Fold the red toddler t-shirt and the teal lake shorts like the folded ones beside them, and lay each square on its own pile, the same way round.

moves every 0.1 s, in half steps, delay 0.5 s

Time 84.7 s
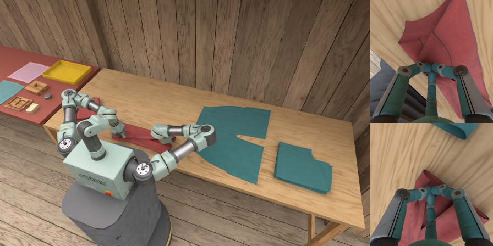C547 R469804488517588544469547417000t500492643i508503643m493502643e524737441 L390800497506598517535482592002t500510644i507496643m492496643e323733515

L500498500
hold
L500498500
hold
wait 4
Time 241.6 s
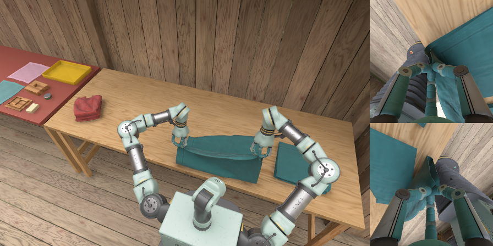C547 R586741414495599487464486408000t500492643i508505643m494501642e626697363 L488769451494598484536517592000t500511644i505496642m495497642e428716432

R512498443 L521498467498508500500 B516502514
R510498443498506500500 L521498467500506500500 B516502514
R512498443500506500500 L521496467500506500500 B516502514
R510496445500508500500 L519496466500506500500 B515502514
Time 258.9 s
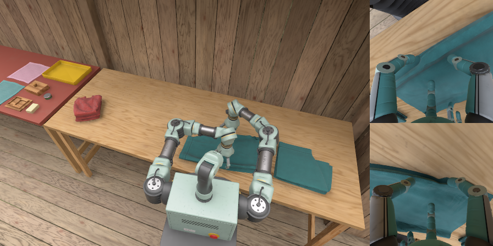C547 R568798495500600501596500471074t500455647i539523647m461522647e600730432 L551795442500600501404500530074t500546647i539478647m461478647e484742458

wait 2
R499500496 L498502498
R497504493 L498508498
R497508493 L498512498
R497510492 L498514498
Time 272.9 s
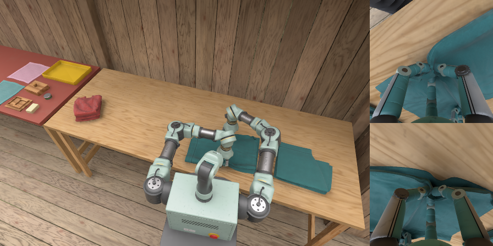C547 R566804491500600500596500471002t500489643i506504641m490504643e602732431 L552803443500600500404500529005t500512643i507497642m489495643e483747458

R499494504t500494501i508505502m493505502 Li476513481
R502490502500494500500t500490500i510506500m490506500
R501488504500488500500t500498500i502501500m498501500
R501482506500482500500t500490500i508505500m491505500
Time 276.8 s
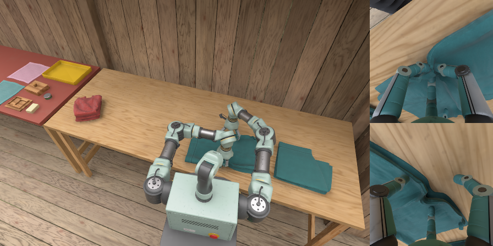C547 R568805498500600500597500524099t500442647i550529647m450529647e597734434 L551803443500600500404500529005t500512643i507497642m490495643e483748458

R499506496
R499506496
Rm499500499
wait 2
R498504498t500499499
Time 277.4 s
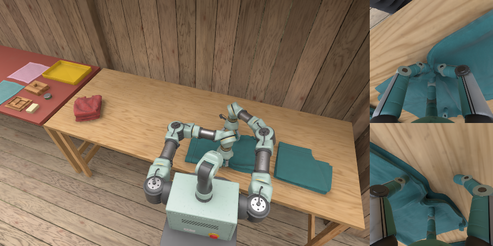C547 R568805498500600500597500524099t500442647i550529647m450529647e597734434 L551803443500600500404500529005t500512643i507496642m490495643e483748458

R498506498t500503500i496498500m505497501
R499506496t500509500i488493500m512492500
Rt500519499i477487497m524485498
R499504496t500529495i466480491m537478491
R499504496t500532492i466480487m538478487
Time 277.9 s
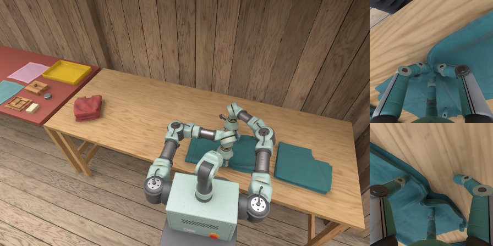C547 R568806498500600500597500524099t500443647i550529647m450529646e597734434 L551803443500600500404500529005t500512643i507496642m490495643e483748458

R499504496502502498500t500525494i478487492m526485491
R501502496t500511498i492496498m510494497
R499498494t500493503i511507506m490506506
Rt500485505i521512509m479512509 L498498498
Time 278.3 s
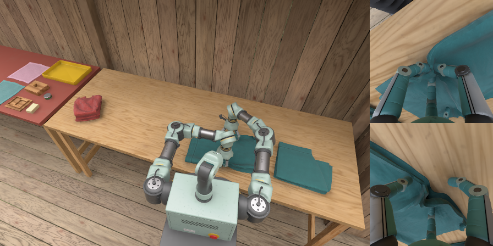C547 R568806497500600500597500524072t500453646i535520646m462522646e596735434 L551803443500600500404500529005t500512643i507496642m490495643e483748458

Rt500478505i527516508m472516508
R497502493t500476505i504502503m495503504
Ri481489494m516490495
R497508492t500500501i464480483m533481484
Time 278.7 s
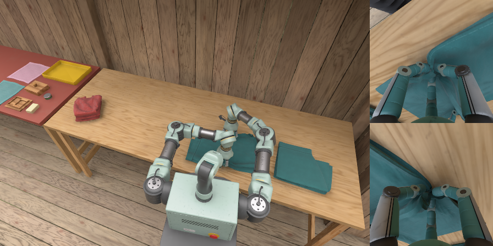C547 R568807497500600500597500523013t500478641i510505637m490506637e597735434 L551803443500600500404500529005t500512643i507496642m490495643e483748458

Rt500510498i466481479m533481479
R495508493t500516496i476486485m524486484
R497506493t500516495i480491493m521491492
R499504494t500510497i483497496m518496496
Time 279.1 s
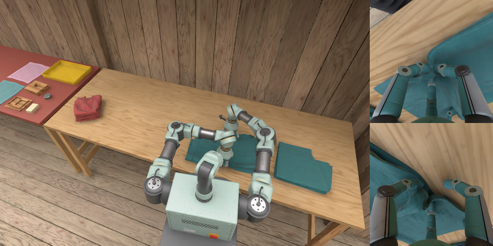C547 R568806497500600501597500523054t500460646i529517646m473516645e598734433 L551804443500600500404500529005t500512643i507496642m490495643e483748458

Rt500501501i498506503m503506503
R499502494t500497503i513516505m487516505
Rt500496504i519518505m481518505
R497504492t500499504i518515505m481515505
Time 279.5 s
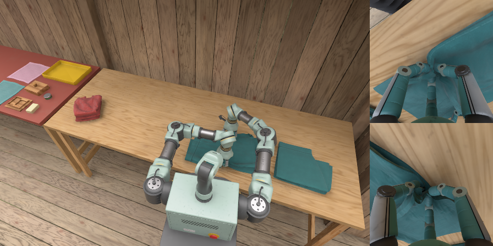C547 R567806496499600500597500523016t500468644i508497636m492497637e598734433 L551804443500600500404500529005t500512643i507496642m490495643e483748458

Ri510507502m484511503
Rt500497502i500500501m496503502
R499508492t500501499i490494497m507495498
Rt500510495i479488491m519488492
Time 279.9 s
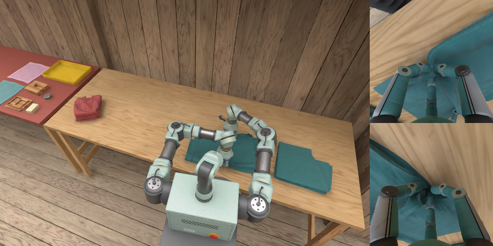C547 R567806496500600501597500523019t500473644i512505643m489505643e598734433 L551804443500600500404500529005t500512643i507496642m490495643e483748458

R497508492t500520490i470483482m529482483
R499504494t500523489i472483480m528483481
R499502494t500518492i480489486m520488486
R499502494i480490487m520490486
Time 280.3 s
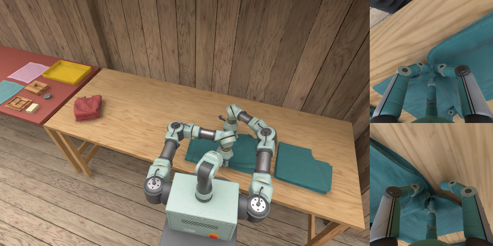C547 R567806496500600501597500523037t500474646i525515647m478514645e599734433 L551804443500600500404500529005t500512643i507496642m490495643e483748458

R497504493m521489486
Rt500516492i478489485m522488485
Rt500517491m523488484
Rt500518490i477489483m523488483
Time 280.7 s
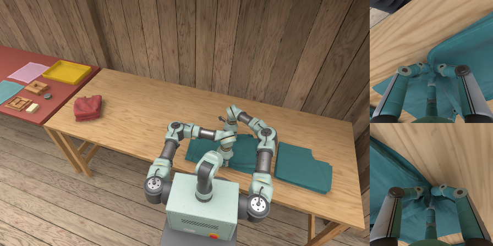C547 R567807495500600500597500523004t500486640i508503639m493503639e599734433 L551804443500600500404500529005t500512643i507496642m490495643e483748458

R499508494i476488483m524487482
Rt500518490
hold
R497506495t500519489
Ri476488481m524487481
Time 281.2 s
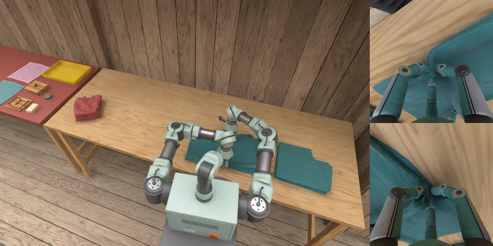C547 R567807494500600501597500523004t500486642i508503641m493503641e600734433 L551804443500600500404500529005t500512643i507496642m490495643e483748458

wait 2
R499502494 L500494498
R499496494 L500488498
R499490496 L500482500
R497482495 L498480500
R497476495 L498478500
R497472495 L498478498
R499472496i475488481 L498478498
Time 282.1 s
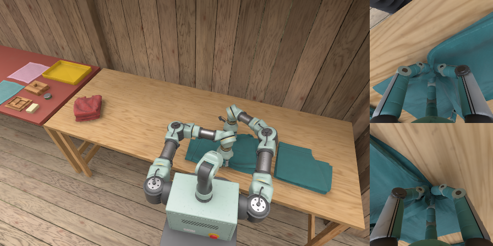C547 R567806494500600501597500523004t500487643i508503641m493503641e600734433 L552803443500600500404500529005t500512643i507496642m490495643e483748458

R498474498 L498478498
R498474498 L498478500m527515479
R498474498m525487480 L500478500
R499474496 L500478500t500479487
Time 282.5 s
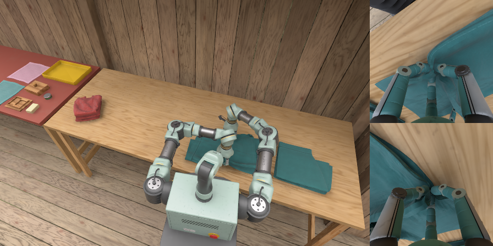C547 R567804494500600500597500523003t500487643i508503642m493503642e600732432 L552800443500600500404500529005t500512643i507496642m490495643e483746458

R499474496 L498478498i476513480
R499478496 L498480498
R498482498 L498484498
R498488498 L498488500
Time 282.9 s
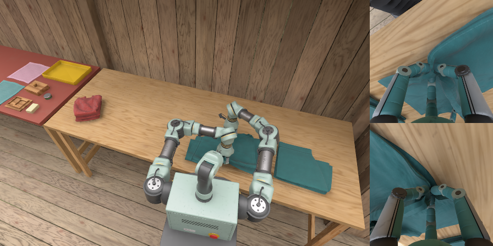C547 R567799494500600500597500523003t500487643i508503642m493503642e600729432 L552796443500600500404500529005t500512643i507497642m490495643e483743458

R498492498
hold
hold
R497500492 L498504498
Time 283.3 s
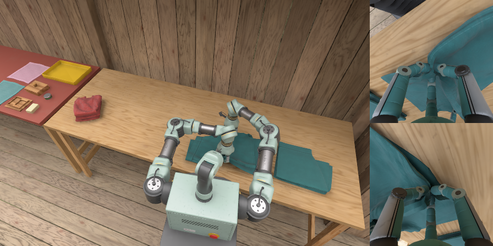C547 R567795494500600500597500523003t500487643i508503642m493503642e600727431 L552793443500600500404500529005t500512643i507497642m490495643e484740458

R494504487 L498510498
R492508483 L499518496
R493512481 L499524496
R493516481 L499528496
R494518483 L499528496
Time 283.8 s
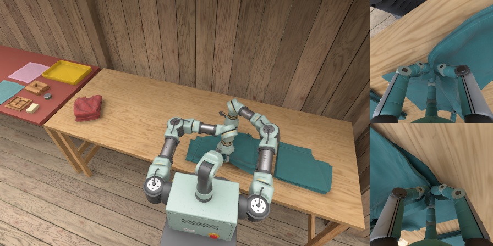C547 R567795494500600500597500523003t500487643i508503642m493503642e600726431 L552792443500600500404500529005t500512643i507497642m490495643e484740458

R494520487 L498524498
R495522491 L498522498
R497522493 L496518497
R499522494t500517490i478489483m523488483 L496514497
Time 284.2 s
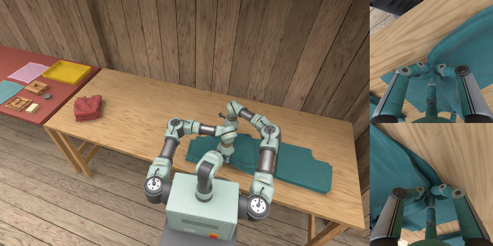C547 R566796491500600500597500523003t500487643i508503642m493503642e601727431 L552795443500600500404500529005t500512643i507497642m490495643e484742458

R499514496t500513494i482492489m518491489 L498506498
Rt500511495i485493491m515492491
Rt500507497i490497495m509496495
Rt500498501i502503501m497503501 L498498498
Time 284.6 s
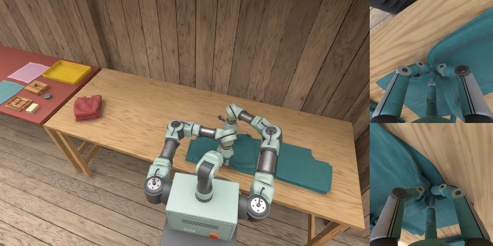C547 R565800489500600501597500523003t500487643i508503642m493503642e603729431 L552801443500600500404500529005t500512643i507497642m490495643e483746458

Rt500492503i511508504m488508504
Rt500490503i513509504m487508504
Rm488507503
Ri505503501
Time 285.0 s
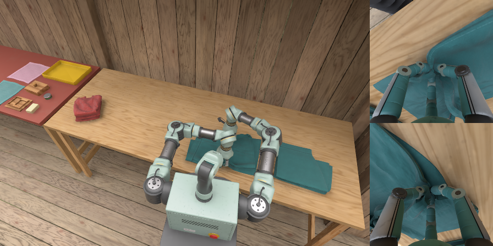C547 R565804489500600500597500523004t500486644i508503643m493503643e603731431 L552803443500600500404500529005t500512643i507497642m490495643e483747458

Rt500499500m496502501
Rt500497500i503502500m494503501
R498496498t500496500m493504500
Ri503502500
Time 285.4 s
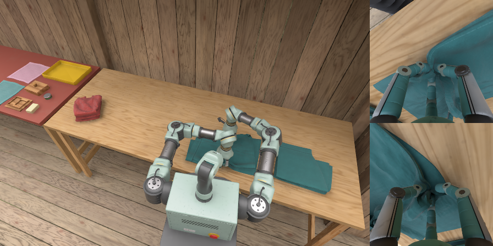C547 R565804489500600500597500523025t500478647i518510646m483510646e603731431 L551803443500600500404500529005t500512643i507497642m490495643e483747458

R498494498t500493500i506503500m491505500
R500492500t500496500i504502500m494504500
R500484500500506500500t500494500i506503500m491505500
R500478500500512500500
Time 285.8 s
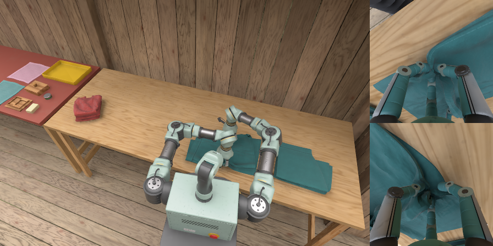C547 R565804489500600500597500523034t500475647i522512647m477513647e603731431 L551803443500600500404500529005t500512643i507497642m490495643e483747458

R500468502500516500500t500495500i505503500m498501500 L498500498
R501464504500518500500t500495500
R501466504500520500500i503502500
R501476504500524500500
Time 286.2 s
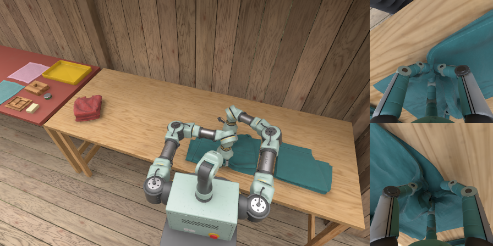C547 R565803489500600500597500523048t500469647i527515647m470518647e603730431 L551803443500600500404500529005t500512643i507497642m490495643e483747458

R499484504500528500500
R501490504500534500500
R501494504500536500500
R501496504500538500500
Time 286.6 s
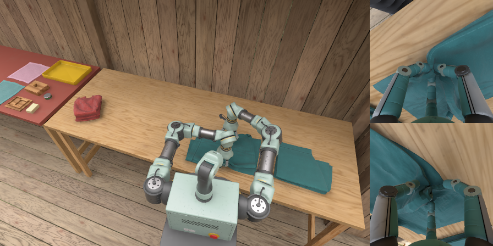C547 R565798490500600500599500513058t500463647i531518647m466520647e602728431 L551803443500600500404500529005t500512643i507497642m490495643e483747458

R501496504500538500500
R501496504500538500500
R502496502500538500500
R502496502500538500500
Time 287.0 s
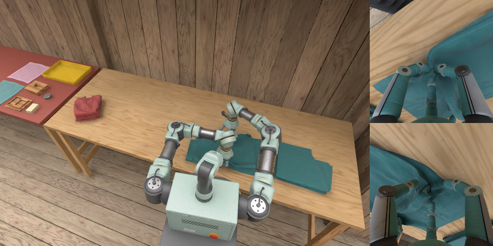C547 R566795491500600500600500494060t500462647i533519647m467519647e602726431 L551803443500600500404500529005t500512643i507497642m490495643e483747458

R501496504500538500500
R501496504500538500500
R501496504500538498500
R501496504500536498500
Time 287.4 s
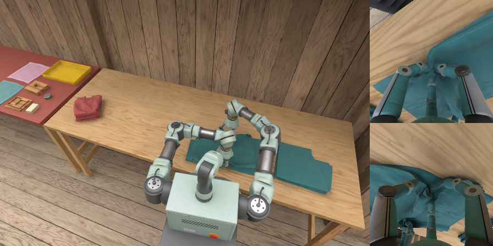C547 R566795493500600500595500470060t500462647i533519647m467519647e601727431 L551803443500600500404500529005t500512643i507497642m490495643e483747458

R500498502500530500500
R500498502500524500500
hold
hold
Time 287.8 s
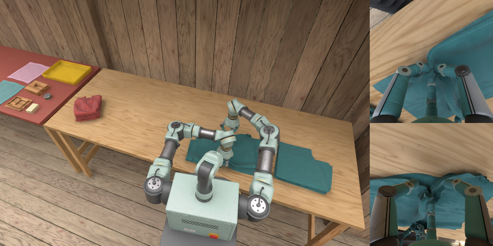C547 R567795494499600500585500448060t500462647i533519647m467519647e600727432 L551803443500600500404500529005t500512643i507497642m490495643e483747458

hold
R498496500500492500500t500501500i499500500m501499500
R498496502502484500500t500502500i498499500m503498500
R497494506502474498500t500505499i495497499m505497499
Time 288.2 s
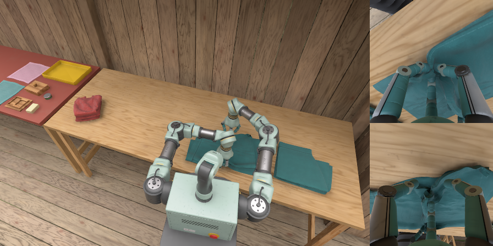C547 R567795495500600500574500433060t500462647i533519647m467519647e599728432 L551803443500600500404500529005t500512643i507497642m490495643e483747458

R495494507502466498500t500503500i497498500m503499500
R495494507502462498500t500505499i495497499m505497499
R495494507500460500500t500509498i490494497m510494497
R493494507500460500500t500502500i497499500m502498500
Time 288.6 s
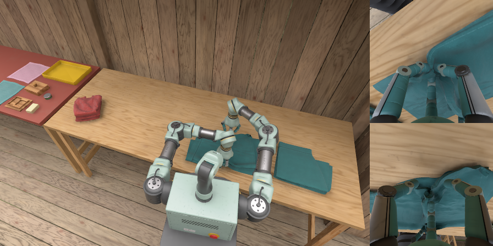C547 R567795495500600500575500434059t500462647i532519647m467519647e599728432 L551803443500600500404500529005t500512643i507497642m490495643e483747458

R491496505502462498500t500505499i493496499m506496499
R492498503502462498500t500497501i504502502m497502502
R492498503502462498500t500499501i502501501m499501501
R490498503502462498500
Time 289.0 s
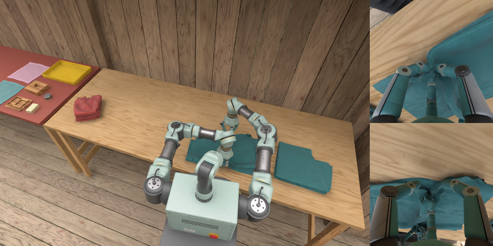C547 R567794497501600501587500451049t500467646i528516646m472516646e597728433 L551803443500600500404500529005t500512643i507497642m490495643e483747458

R487500504502464498500t500499500
R487502504502464498500t500503499i495497499m505497499
R487504504502464498500t500503500i498499500m502499500
R488506502502462498500t500506499i493496498m507496498
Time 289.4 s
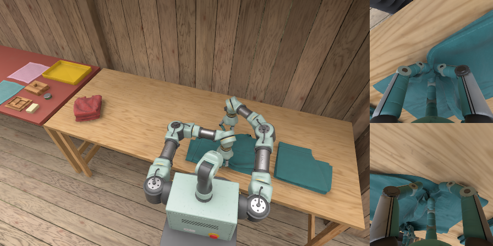C547 R565794498501600502597500475040t500471646i524514646m476514646e595727433 L551803443500600500404500529005t500512643i507497642m490495643e483747458

R488508500502464498500t500501501i500500501m500500501
R492508499500464498500t500502499i496498499m504498499
R494508499501466496500t500507498i491495497m509495497
R496510497500478498500t500500501i501501501m499501501
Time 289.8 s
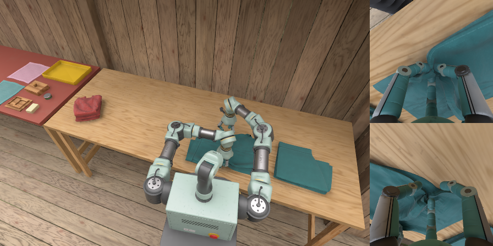C547 R563794500501600503600499498040t500471646i524514646m476514646e593727434 L551803443500600500404500529005t500512643i507497642m490495643e483747458

R496514497t500499501
R499520496502498500500
R499522496
R499524496
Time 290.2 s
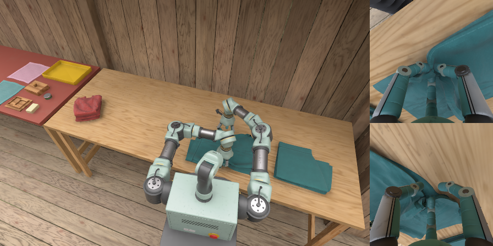C547 R562796500502600504598497521032t500474646i520512646m480512646e592728434 L551803443500600500404500529005t500512643i507497642m490495643e483747458

R499522496i501500500
R499518496
R499514496t500498500i502501500m498501500
hold
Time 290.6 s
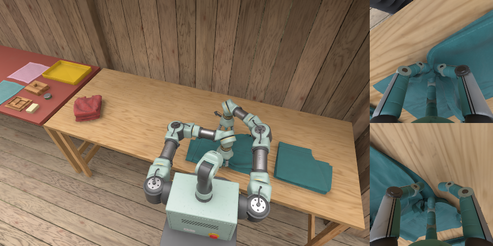C547 R561800500502600505596497528034t500475646i521513647m479513647e591730435 L551803443500600500404500529005t500512643i507497642m490495643e483747458

R501502496t500497500i503502500m497502500
R503498496
R505498495t500497500i503502500m497502500
R507498495
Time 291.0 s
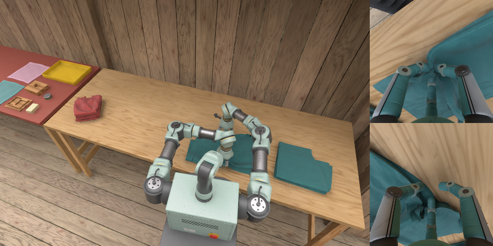C547 R561804500502600505596497528035t500474646i522513647m478513647e592733435 L551803443500600500404500529005t500512643i507497642m490495643e483747458

R509498495t500496500i503502500m497502500
R511496495
R513496496t500496500i503502500m497502500
R513496494
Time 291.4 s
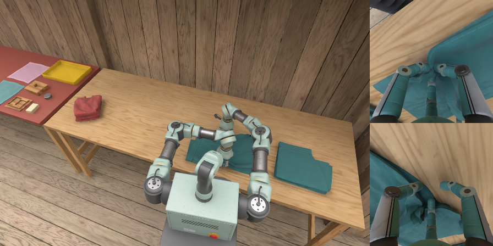C547 R561805500502600505596497528041t500471646i525515647m475515647e592733435 L551803443500600500404500529005t500512643i507497642m490495643e483747458

R513498494t500497500i502501500m497501500
R513498496m498501500
R510498497
hold
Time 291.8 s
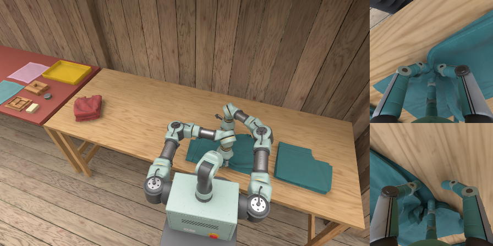C547 R563805500502600505596497528048t500467646i528516647m473516647e594733434 L551803443500600500404500529005t500512643i507497642m490495643e483747458

hold
hold
R499496496
hold
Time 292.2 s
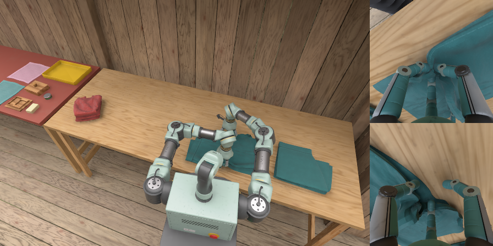C547 R566805499502600505596497528054t500464646i530518647m470517647e596733434 L551803443500600500404500529005t500512643i507497642m490495643e483747458

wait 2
R499500496
R499504494
R499506494
R499506496
R498508498
hold
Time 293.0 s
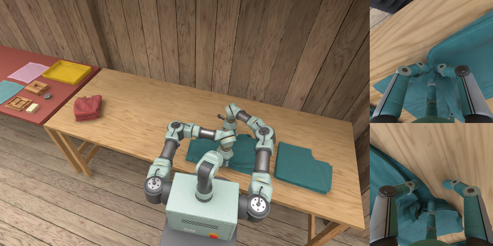C547 R566805499502600505596497528054t500464646i530518647m470517647e597733434 L551803443500600500404500529005t500512643i507497642m490495643e483747458

R498506498m498501500
hold
Rt500500501 L500498500
Rt500502501i499499500m501499501
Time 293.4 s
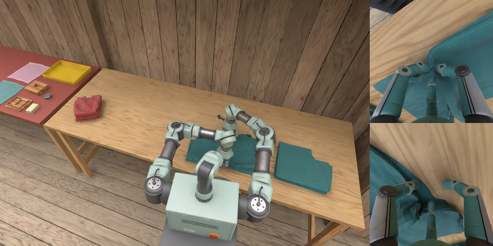C547 R566806499502600506596497528054t500464646i530518647m470517646e597733433 L551803443500600500404500529005t500512643i507497642m490495643e483747458

R499504496t500505499i492495497m506496499
R499506494t500512496i483490493m515491495
Rt500521492i474485487m525485489
R499504494t500524490i472484485m528483485
Rt500517493i481489490m519488490
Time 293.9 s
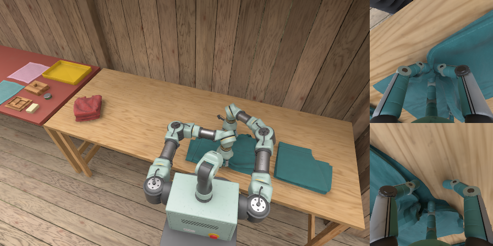C547 R566806499502600505596497528054t500465646i530518647m470518646e597734434 L551803443500600500404500529005t500512643i507497642m490495643e483747458

R497500493t500507500i494496500m507496499
R497502493t500499503i500502504m500501503
Rt500498503i502503505m498502504
R499504496t500497502i505505505m495503504
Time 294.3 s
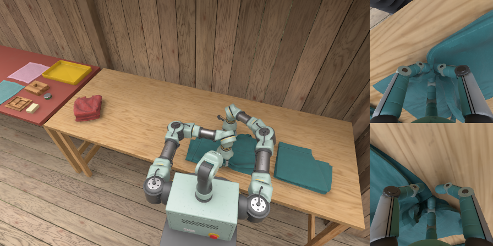C547 R566807498502600505596497528016t500480642i511506639m487508640e597734434 L552803443500600500404500529005t500512643i507497642m490495643e483747458

R499504496t500496503i509507506m492505506
Rt500462508i499500501m499502503
R499504494t500474505i483490495m513494499
Rt500481504i487492496m510495499
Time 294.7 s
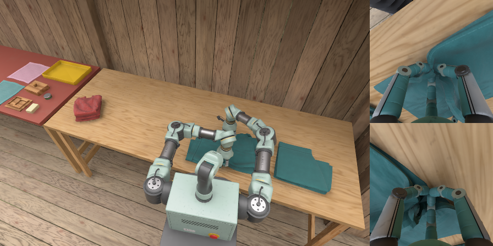C547 R566807498502600506596497528001t500487641i505501639m493504639e598734433 L552803443500600500404500529005t500512643i507497642m490495643e483747458

R495512491t500507501i508505504m493504505
R495510493t500510501m491507503
R497508492t500510501i507507502m494506502
Rt500501499i494497498m505497498
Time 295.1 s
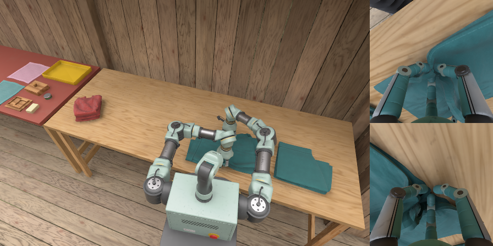C547 R566806498502600506596496528014t500478645i510506644m490506642e598734433 L552803443500600500404500529005t500512643i507497642m490495643e483747458

R503506494t500508495i480488489m519489490
R503506494t500516491i470482479m529483480
Rt500521488i470483474m529483475
R501502496t500518490i472486476m528487477
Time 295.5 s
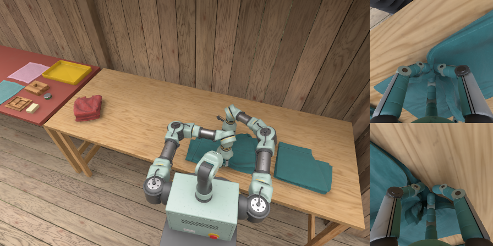C547 R565806497501600506596498529016t500478646i512507646m488506646e598733433 L551803443500600500404500529005t500512643i507497642m490495643e483747458

hold
R500504498t500518490i471486476
Ri471486475
Rm528488476
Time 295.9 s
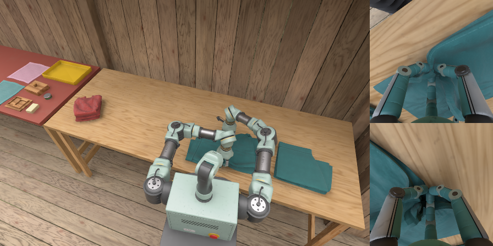C547 R565807497501600505596497528001t500484643i505500643m495500642e598734433 L552803443500600500404500529005t500512643i507497642m490495643e483747458

R501506496
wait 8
R501500496 L498494500
R501494496 L498490500
R501488496t500519489 L498486500
R501480496 L500482498
R499474496 L498480498
R499472496 L498480498
R499472496 L498480498
